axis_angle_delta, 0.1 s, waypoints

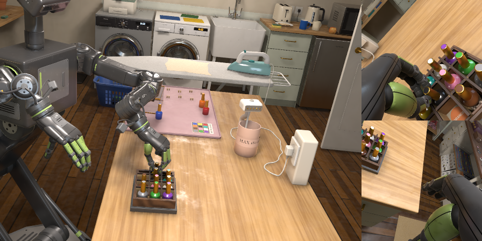R 387 -313 1057, 0 0 -100, 99 15 0, 96, tips 15 -12 123, 21 106 124, 4 106 125, -13 107 122, -28 104 102. L 536 -34 933, 8 0 -100, -99 -13 -8, 4, tips 15 -38 124, 24 -60 126, 6 -53 123, -10 -43 57, -22 -42 52. Base. Camera 969 -1081 1626, -30 86 -41, 92 38 11

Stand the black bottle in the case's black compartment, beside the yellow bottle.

right position: 0.0 0.1 0.0; rotation: -0.69 0.15 -0.71 0.4; thumb: 0.0 0.0 0.0
left position: -0.1 0.2 0.1; gripper: 0.0; thumb: 0.2 -0.4 -0.1; index: -0.1 0.6 -0.2; middle: 0.0 -0.2 0.1; ring: 0.0 0.1 0.1; little: 0.1 0.1 0.1
base: 0.0 0.0 0.0
